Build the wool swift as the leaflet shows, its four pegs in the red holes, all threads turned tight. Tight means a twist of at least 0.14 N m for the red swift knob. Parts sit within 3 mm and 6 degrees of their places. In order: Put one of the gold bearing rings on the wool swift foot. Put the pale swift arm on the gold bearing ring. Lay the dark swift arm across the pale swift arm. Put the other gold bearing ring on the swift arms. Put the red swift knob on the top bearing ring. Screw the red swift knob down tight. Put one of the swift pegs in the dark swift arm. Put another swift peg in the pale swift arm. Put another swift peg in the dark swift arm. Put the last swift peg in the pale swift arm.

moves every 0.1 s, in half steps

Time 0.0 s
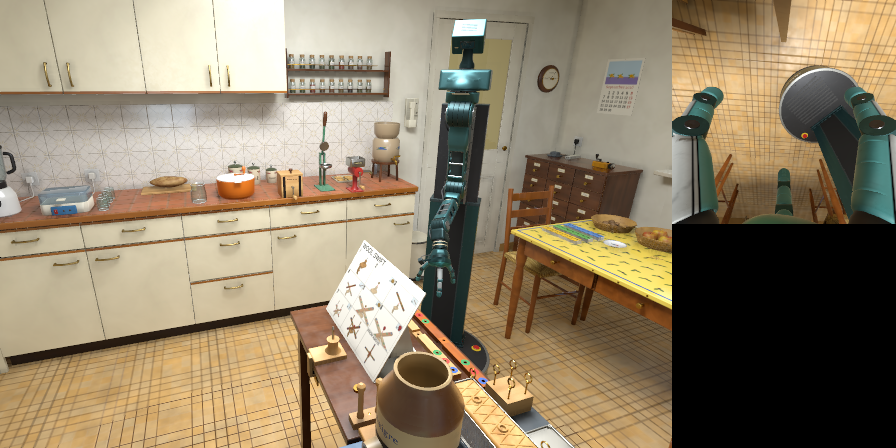C520 R610698629499600500511500599148t500416653i573542653m427542653e640614700

hold
R510496495500496500500t500506500i495497500m505497500
R522492488500492500500t500512500i490494500m510494500
R541484478500486500500i490494500m510494500
R561476466500480500500t500509500i491495500m509495500
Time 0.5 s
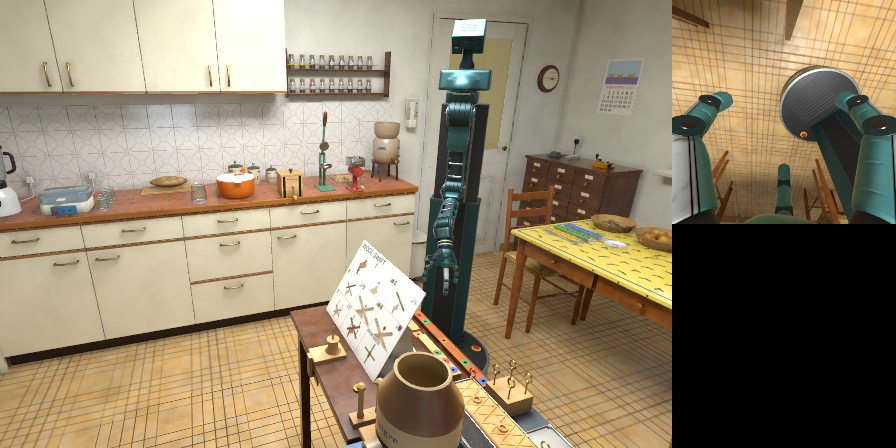C520 R616696626499600500504500600129t500427653i563536653m437536653e639614701

R574470457500474500500t500506500i491495500m509495500
R584468452501470499500t500505500i491495500m509495500
R588466451500468497500t500505500i491495500m509495500
R590466449500468497500t500507500i491495500m509495500
R591466451500468497500t500508500i490494500m510495500
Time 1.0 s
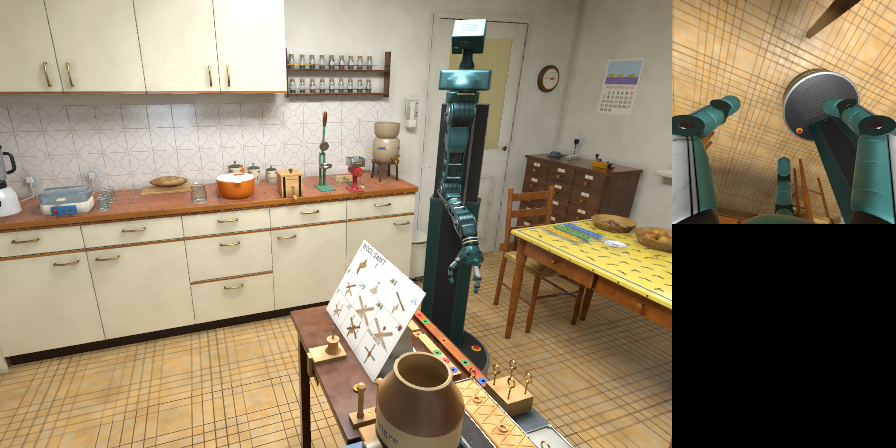C520 R638687613499600500476500597103t500437653i550529653m450529653e633615696

R591466451500468497500t500508500i490494500m510494500
R588466451500468497500t500508500i490494500m510494500
R588466451501468499500t500508500i490494500m510494500
R588464451500470500500t500508500i490494500m510494500
R590464449500470500500t500508500i489494500m511494500
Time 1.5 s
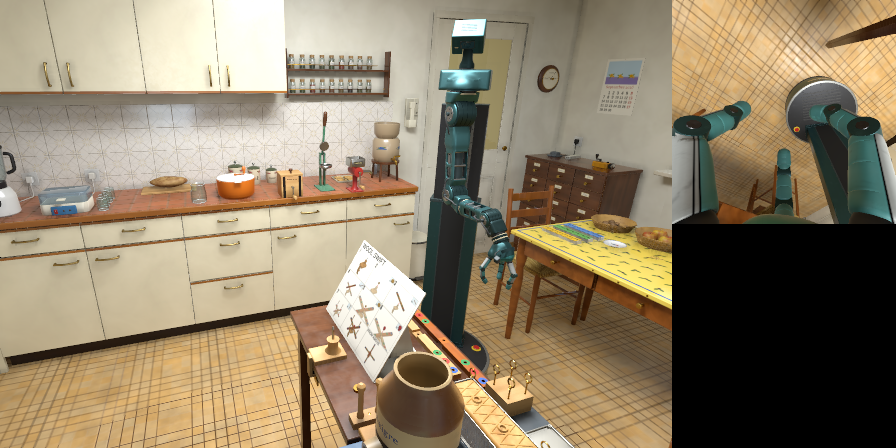C520 R662678600499600500449500586072t500449653i536521653m464521653e635615681

R583468454501470499500t500511500i489494500m511494500
R575472460500474497500t500512500i490494500m510494500
R558478469500480497500t500512500i495497500m505497500
R539484478501486499500t500513500i496498500m504498500
R521490489501492499500t500504499i497498499m503498499
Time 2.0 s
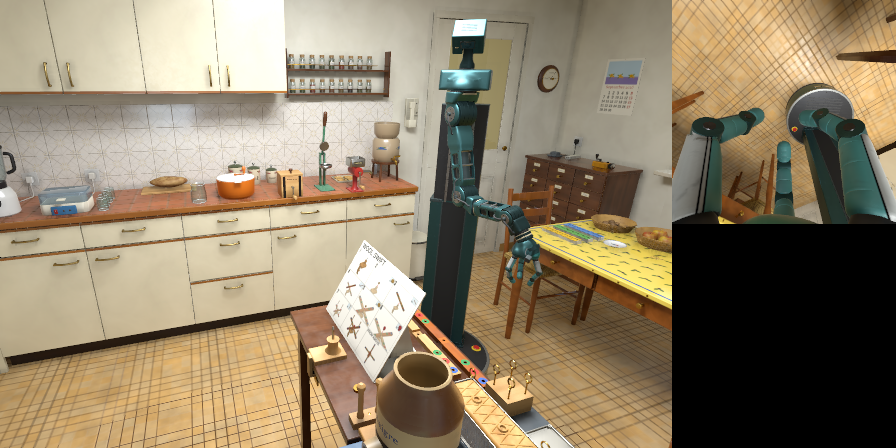C520 R678672591499600500434499575044t500467653i525514653m475514653e641613666

R507496495t500507498i489493496m511493496
R500500500499500499500t500503500i499500500m501499500
Rt500505499i495497498m505497498
Rt500499501i505503502m495503502
Rt500500501i502501501m497501501 B500500498
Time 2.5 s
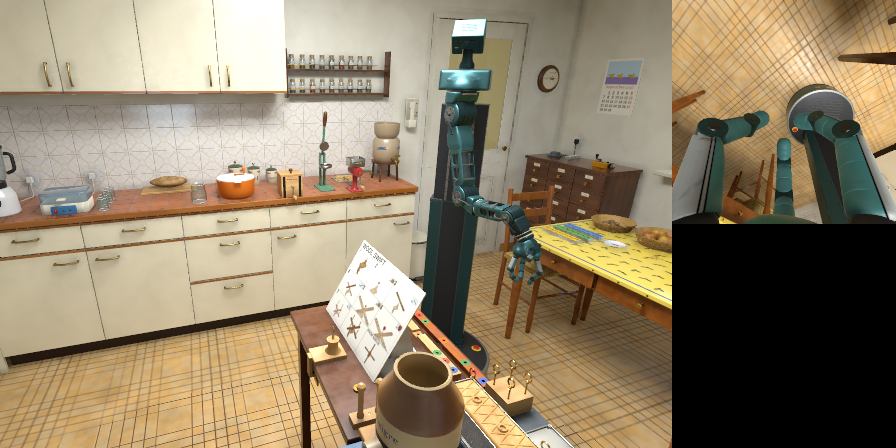C520 R678672591500600500433500575035t500471652i521512652m479512652e641613666

R500500500t500502500i504502501m496502501 B500500492
Rt500503500 B500500483
B500500473
B500500465
B500500457
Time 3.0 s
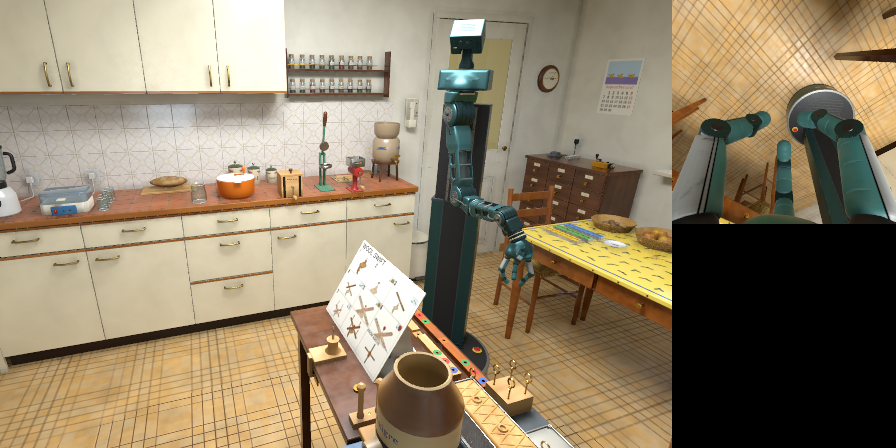C520 R668672588500600500440500580038t500473652i523514652m477514652e639613666

B500500450
R499500499 B500500444
B500500438
B500500432
R499500501 B500500426
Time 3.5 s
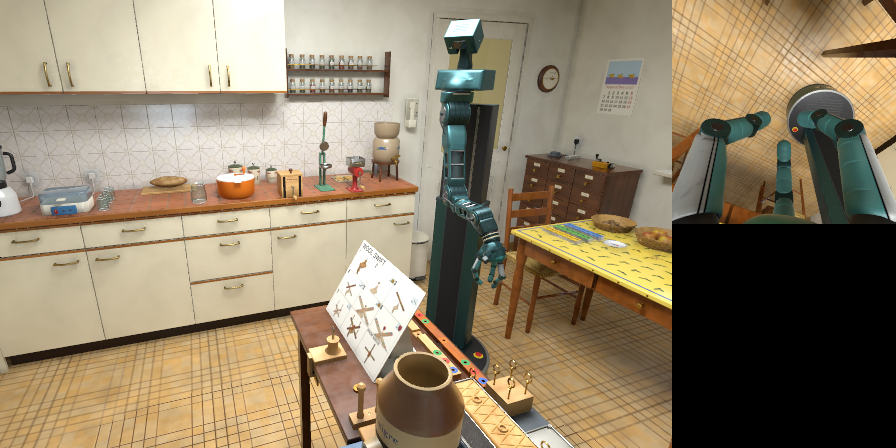C520 R641672585500600500460500592038t500473652i523514652m477514652e630613667

B500500423
B500500420
B500500417
B500500415
B500500415
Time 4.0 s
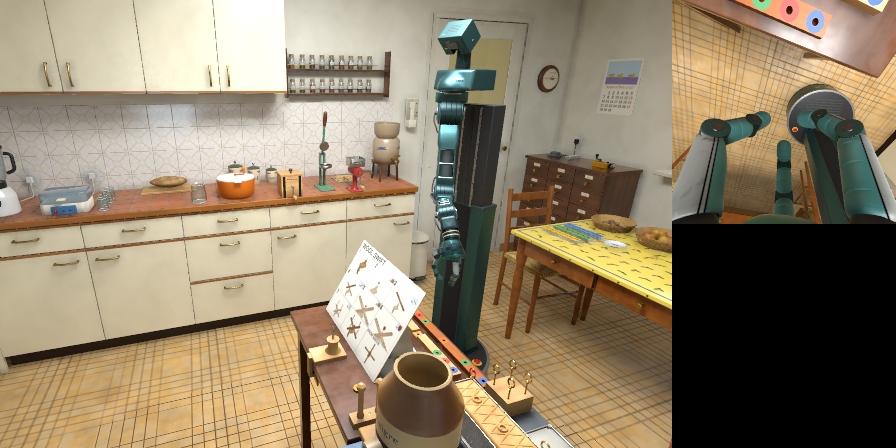C520 R605672591500600500489500599038t500473652i523514652m477514652e620613672

B500500416
B500500417
B500500419
B500500422
B500500426
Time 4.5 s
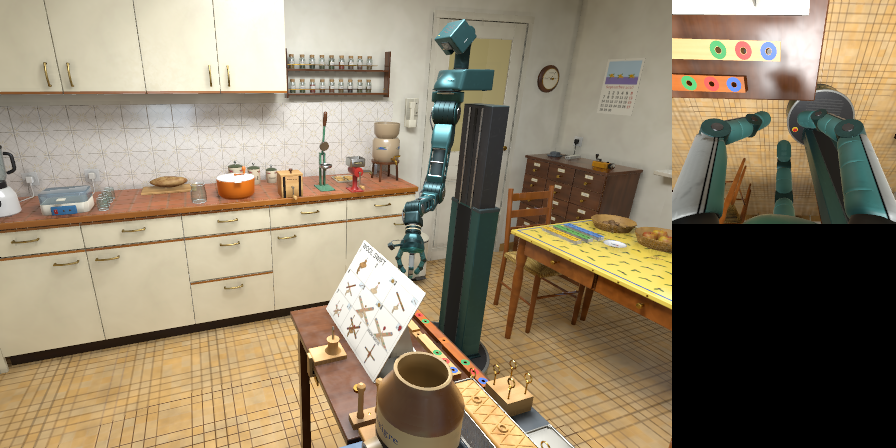C520 R573672606500600500519500598038t500473652i523514652m477514652e611613680

B500500431
B500500437
B500500443
B500500449
B500500457
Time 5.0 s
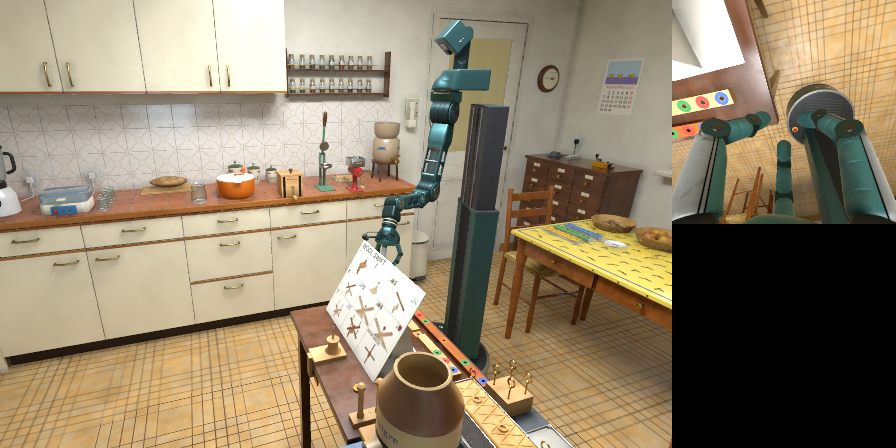C520 R554672623500600500539500592038t500473652i523514652m477514652e606613687

B500500465
B500500473
R501500499 B500500481
B500500490
R501500499
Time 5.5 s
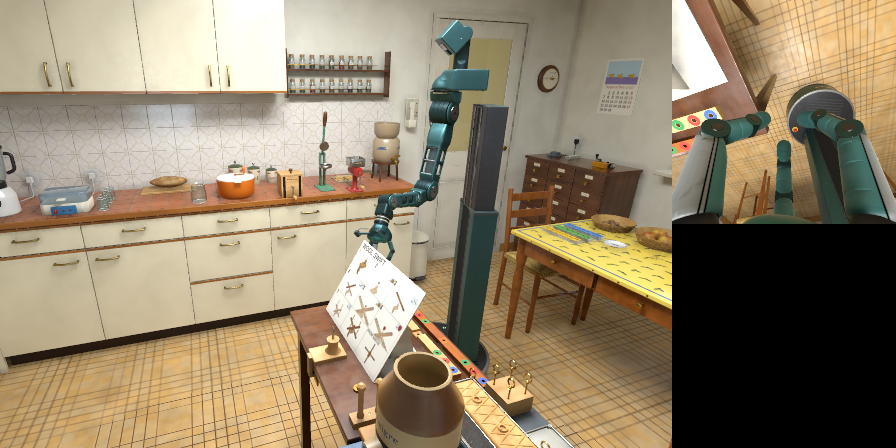C520 R548672630500600500546500589038t500473652i523514652m477514652e604613690

hold
hold
hold
hold
B502500500
B508500499
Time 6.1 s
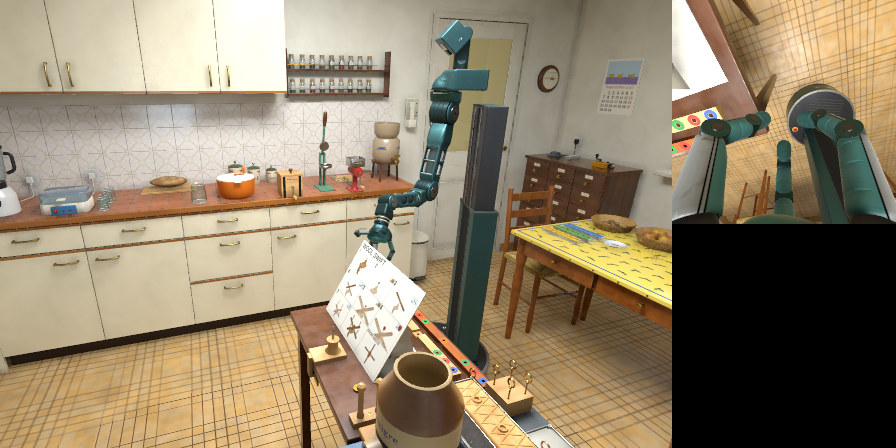C520 R548672629500600500546500589038t500473652i523514652m477514652e604613690

B518500498
B528500497
B537500497
B544500496
B552500496
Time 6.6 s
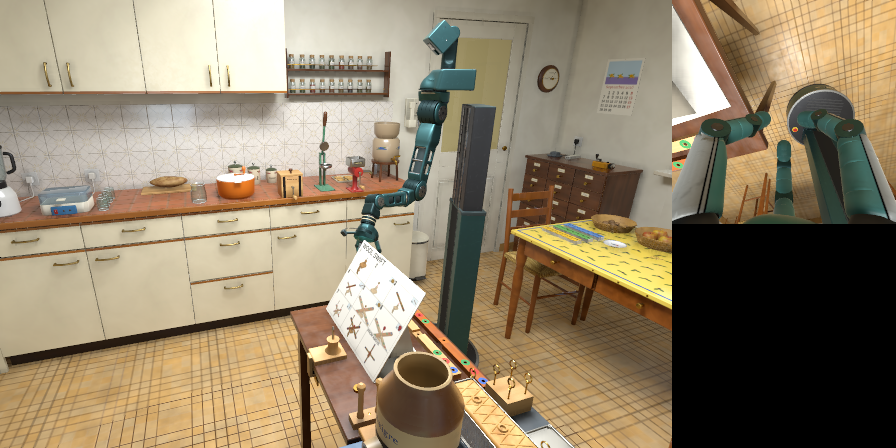C520 R531672631499600500547500588038t500473652i523514652m477514652e588613691

B558500495
B563500494
B566499493
B570499494
B571500495
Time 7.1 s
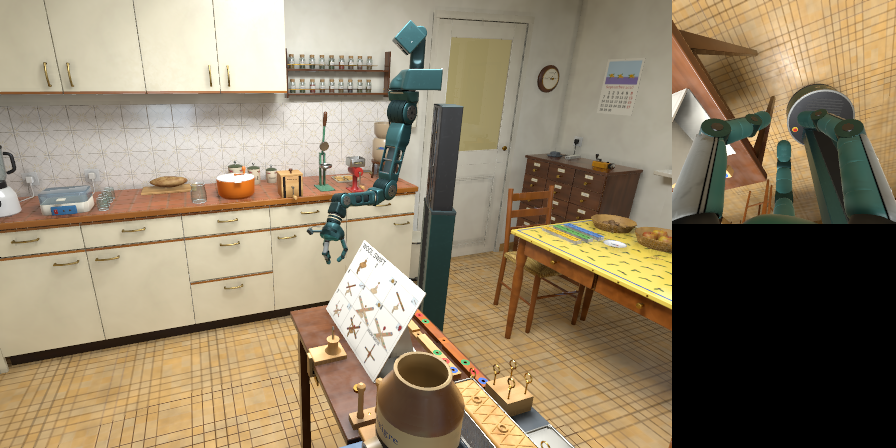C520 R496672634500600500549500587038t500473652i523514652m477514652e554613694

B571500496
B569500494
B566499494
B562500494
B557500496
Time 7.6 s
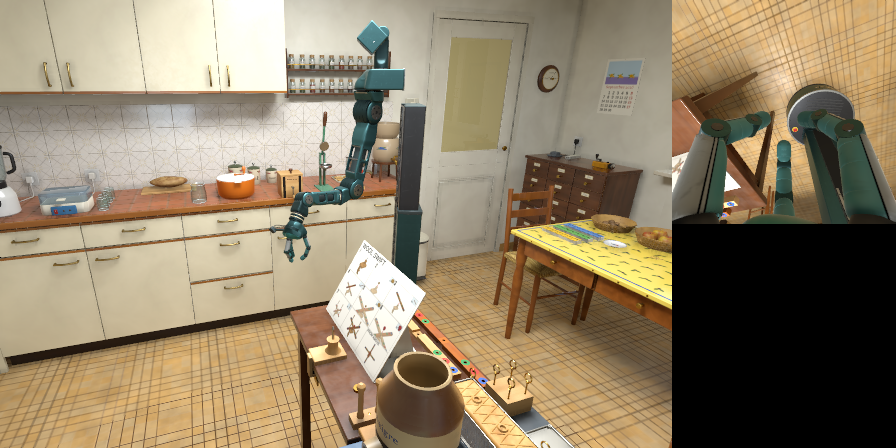C520 R458672639500600500551500586038t500473652i523514652m477514652e518613697

B551500496
B544500496
B535500497
B526500498
B517500498
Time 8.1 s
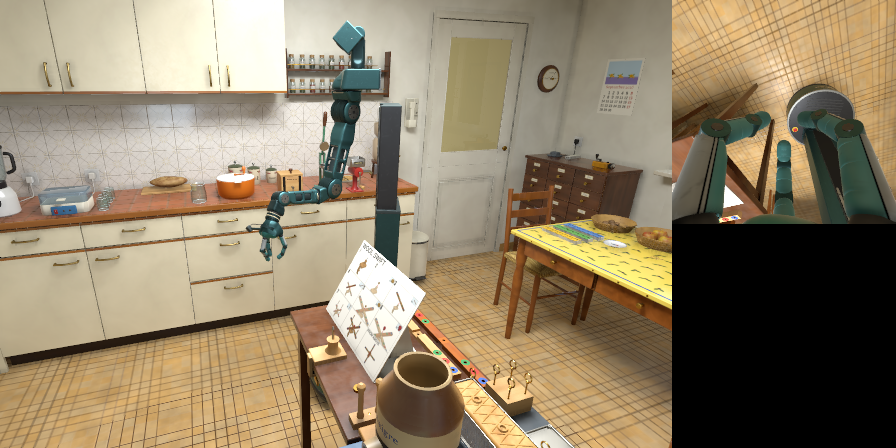C520 R436672641500600500552500586038t500473652i523514652m477514652e497613699

hold
hold
hold
hold
hold
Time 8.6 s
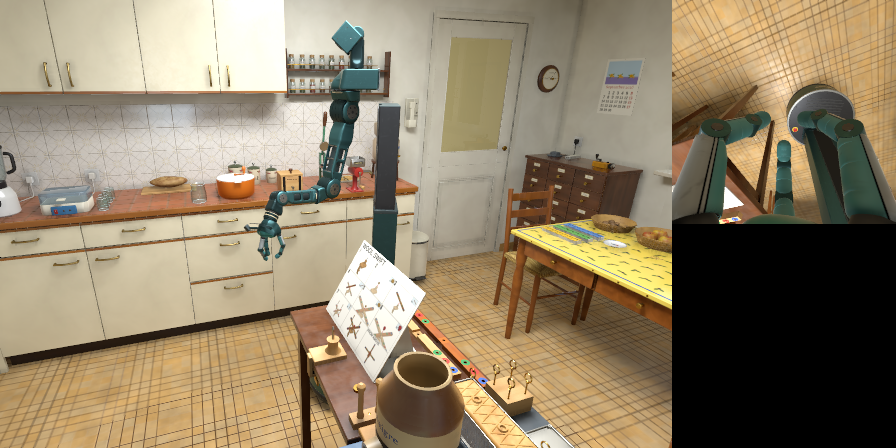C520 R435672642500600500552500586038t500473652i523514652m477514652e495613699

hold
hold
hold
hold
hold
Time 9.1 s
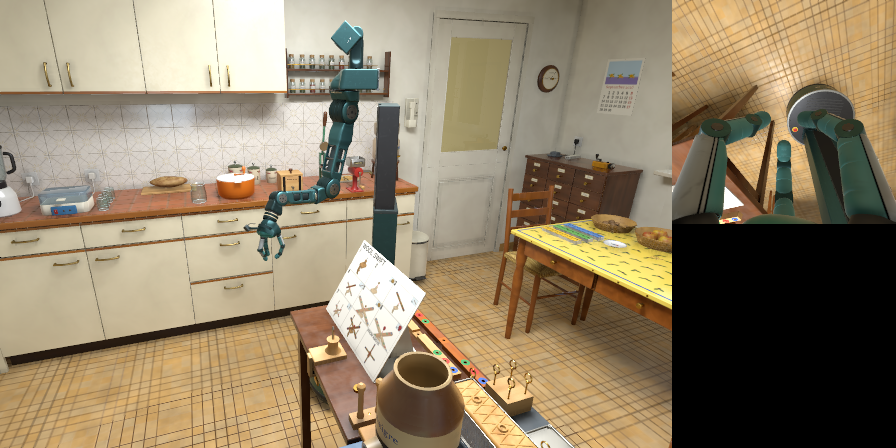C520 R435672642500600500552500586038t500473652i523514652m477514652e495613699

B504500504
B508500508
B513500514
B518500518
B523500523
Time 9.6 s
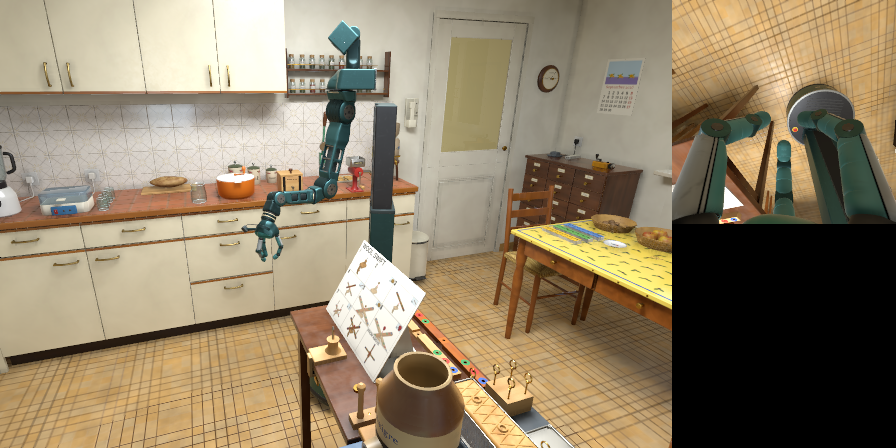C520 R432672639500600500549500587038t500473652i523514652m477514652e490613698

B527501527
B531501533
B535501536
R500500497 B540501539
B544502544
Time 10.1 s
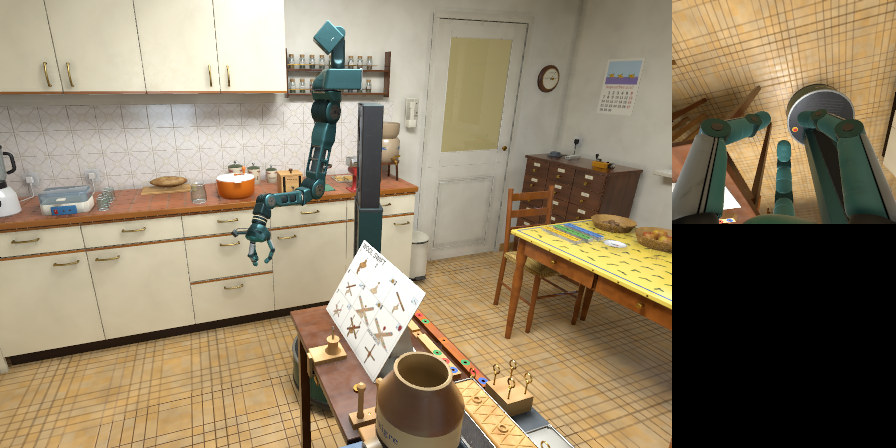C520 R425672628500600500538500593038t500473652i523514652m477514652e475613694

B548502549
B551502551
B554503554
B557503559
B560504561
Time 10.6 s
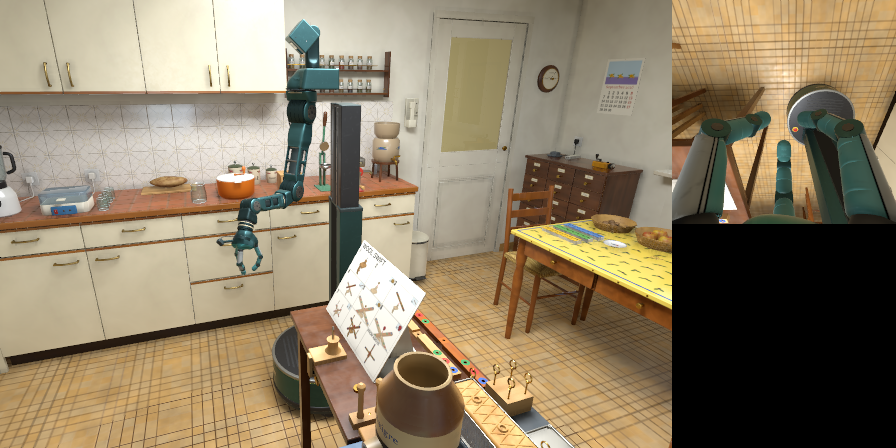C520 R416672608500600500519500598038t500473652i523514652m477514652e452613683

B564504563
B567504566
B568504568
B570505571
B572505573
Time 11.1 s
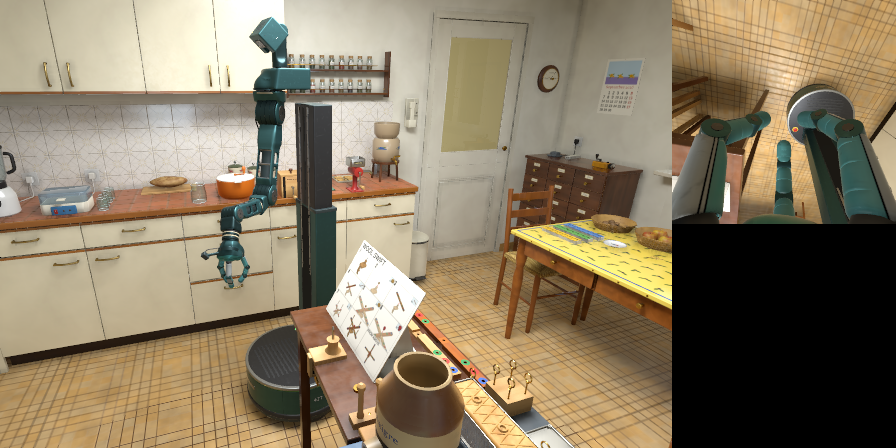C520 R409672581500600500494500600038t500473652i523514652m477514652e426613662

B574505574
R501502499 B575506575
B576506576
B577506575
B577506575
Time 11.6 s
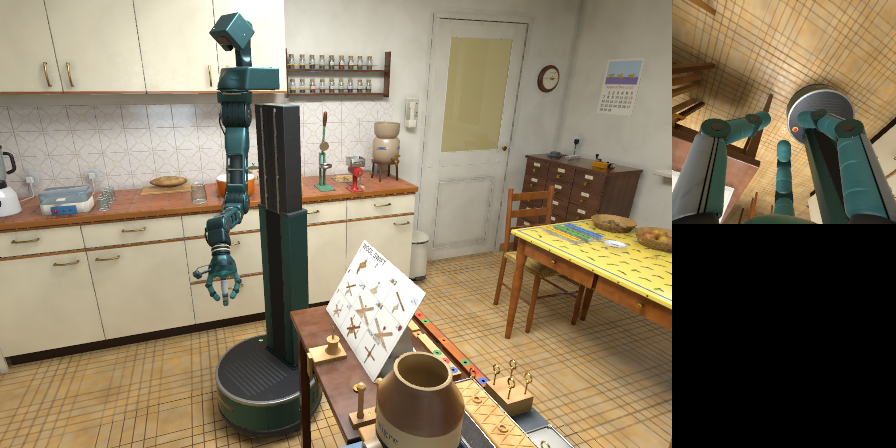C520 R411672550500600500466500594038t500473652i523514652m477514652e404613633

B577506577
B576506576
B576506576
B575506575
B574506573
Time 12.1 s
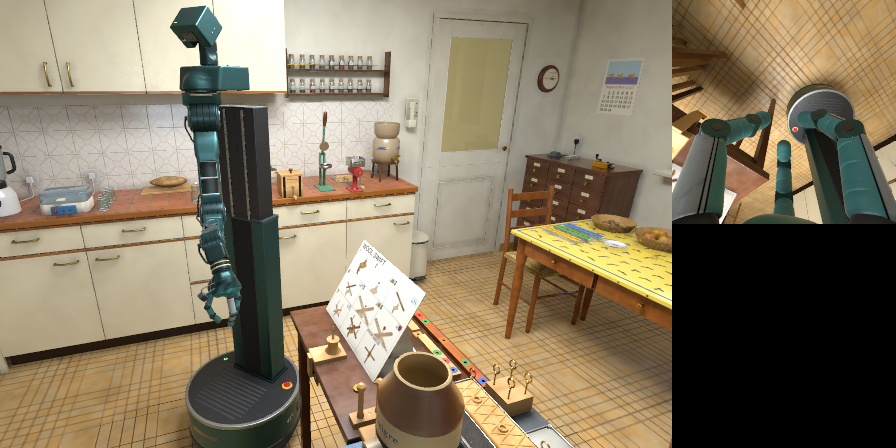C520 R421672520500600500440500580038t500473652i523514652m477514652e391613597

B573506572
B571505570
B569505568
B567505566
B565505564
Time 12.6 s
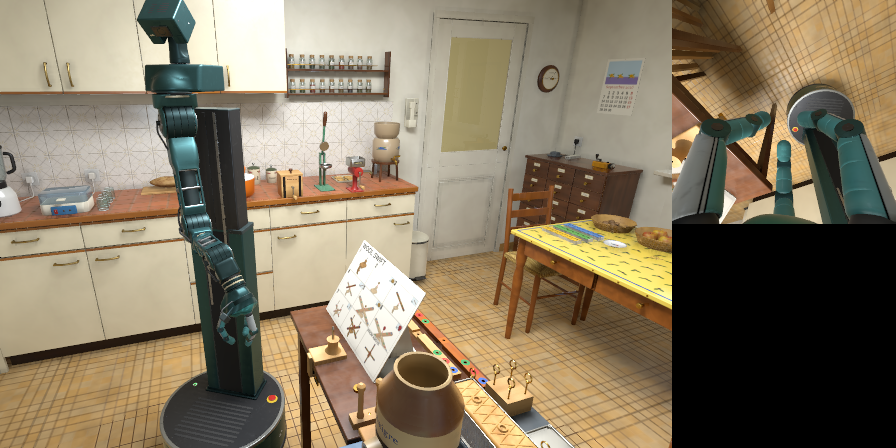C520 R438672496500600500421500561038t500473652i523514652m477514652e389613562

B562504559
B559504556
B556503553
B553503550
B550503546
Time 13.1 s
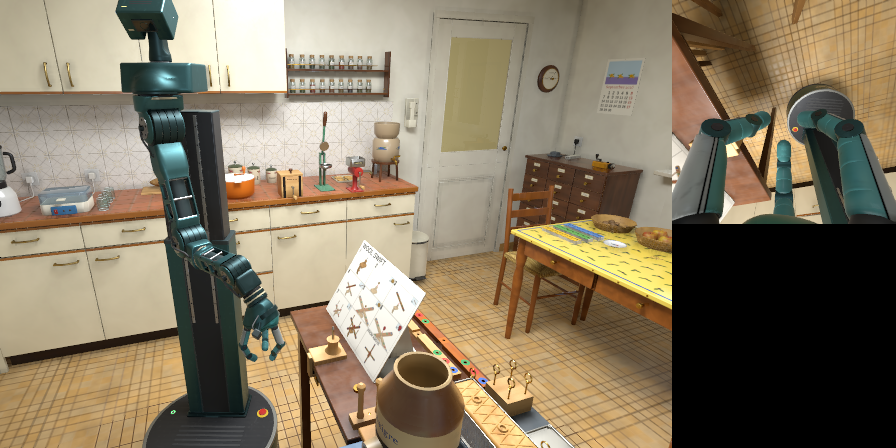C520 R457672480500600500410500543038t500473652i523514652m477514652e394613534

B546502543
R500500500 B541502537
B537502534
B533501530
B529501524
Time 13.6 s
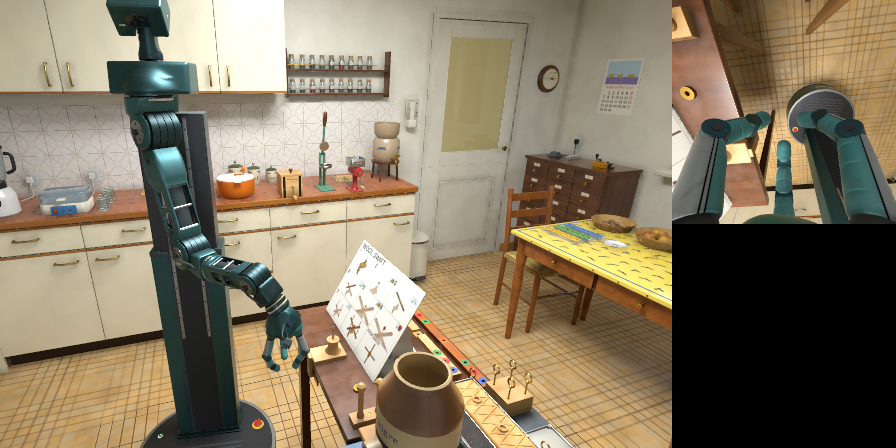C520 R472672472500600500404500528038t500473652i523514652m477514652e401613515

R499498501 B525501520
B521500516
B516500511
B511500509
B506500507
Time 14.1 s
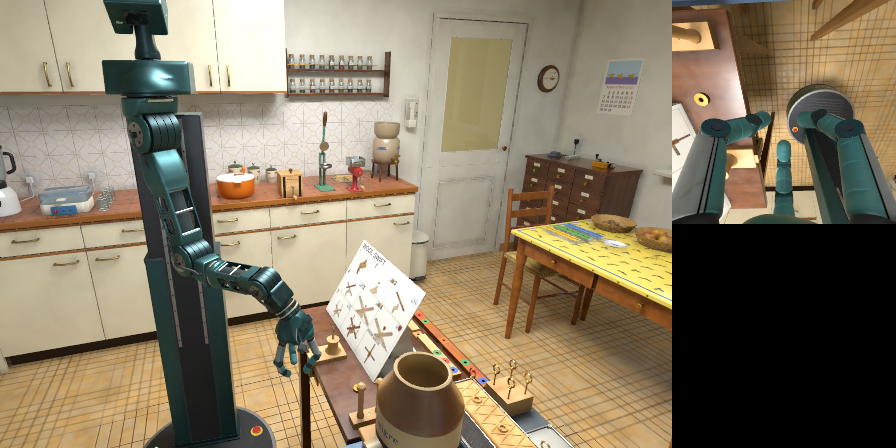C520 R478672467500600500402500522038t500473652i523514652m477514652e405613506

hold
hold
hold
hold
hold
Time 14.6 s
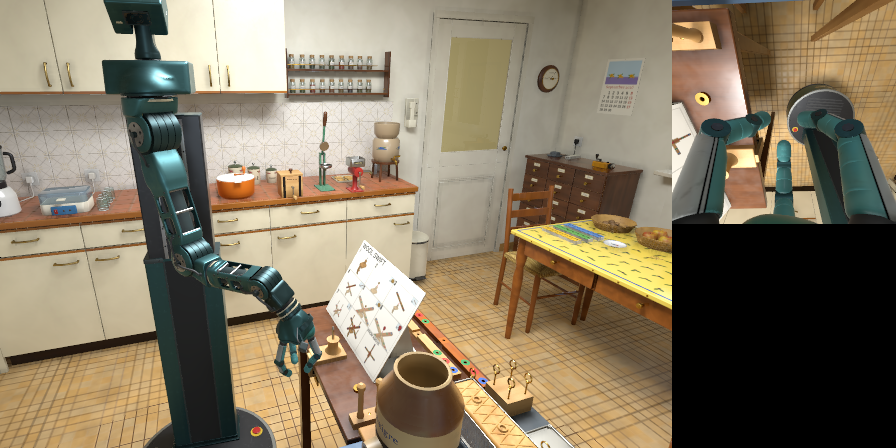C520 R479672468500600500402500522038t500473652i523514652m477514652e405613506

hold
hold
R514496505500496500500
R532490510500490500500
R553484516500482500500
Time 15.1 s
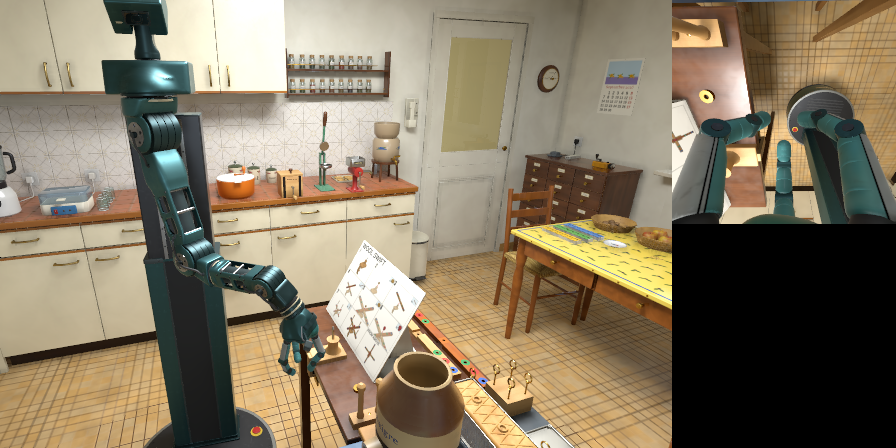C520 R482671469500600500402500518038t500473652i523514652m477514652e407612505

R568480521500478500500
R583474524500474500500
R589472527500472500500
R593470528500470500500
R590472528501470499500
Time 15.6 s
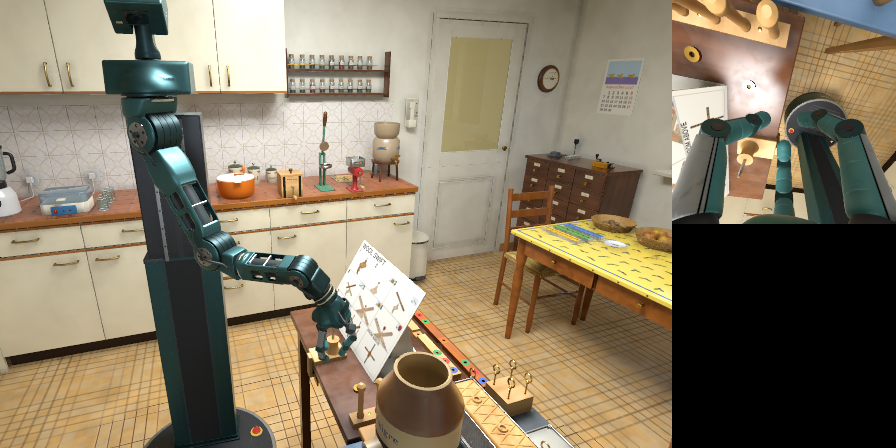C520 R503665475499600499400499494038t500473652i523514652m477514652e425604501

R580474525501472499500
R568478521501478499500
R552484515501484499500
R533490511500490500500
R514494505500494500500
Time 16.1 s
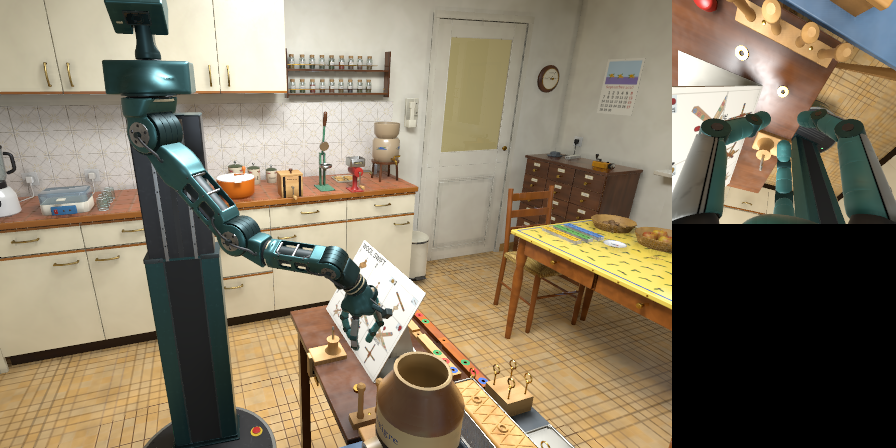C520 R520660480499600500403499476038t500473652i523514652m477514652e441593498

hold
hold
hold
hold
hold
